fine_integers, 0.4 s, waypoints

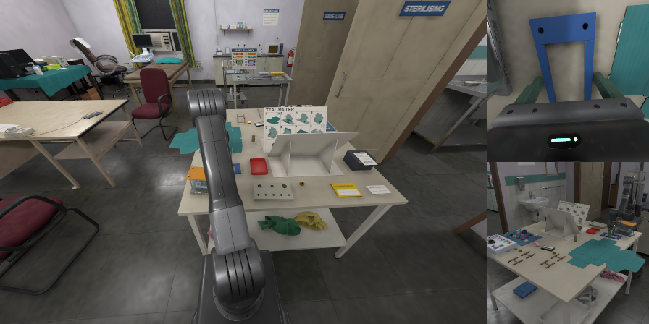R 642 56 13, 0 0 -100, 100 6 0, 96. Base. Head -4 40. Camera -83 -5 674, 76 -5 -65, -7 -100 0
64198,5578,1304,-21534,-22862,-60,9625,0,0,0,-698,6997

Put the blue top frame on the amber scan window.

64198,5578,1304,-21534,-22862,-70,4902,-52,-80,0,-677,6994
